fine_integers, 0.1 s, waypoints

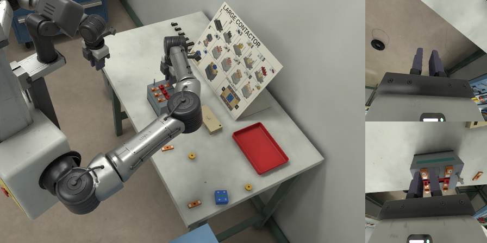R 623 -16 126, -1 0 -100, -25 -97 0, 18. L 431 198 175, 0 0 -100, 2 -100 0, 18. Base. Camera -124 -655 1188, 48 35 -81, 69 -72 9
62318,-1577,12566,31137,-3946,-84,1787,43072,19839,17521,-31410,-368,-12,1786,0,0,0

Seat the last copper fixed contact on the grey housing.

59421,-4334,14566,31343,1762,-55,2587,43052,19791,17458,-31421,-374,-105,1786,19,9,-3
